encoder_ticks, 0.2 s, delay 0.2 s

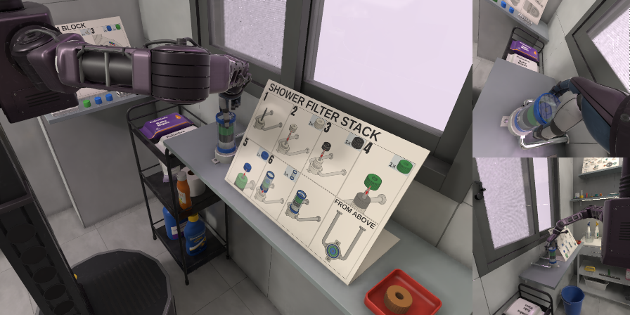R joints 105 67 -121 109 107 -38 -29, 459 -212 139, 0 0 -100, 52 85 0, 66, tips 13 0 105, 20 79 105, 6 79 105, -8 34 56, -18 33 50. Torso joints 726. Base. Camera -23 -885 587, 50 65 -58, 79 -61 -1
3238,2812,675,3287,3270,1615,1718,66,13,0,105,20,79,105,6,79,105,-8,34,56,-18,33,50,726,0,0,2048

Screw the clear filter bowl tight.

3110,2721,831,3087,3515,1320,1148,66,13,0,105,20,79,105,6,78,105,-8,34,56,-18,33,49,727,0,0,2048
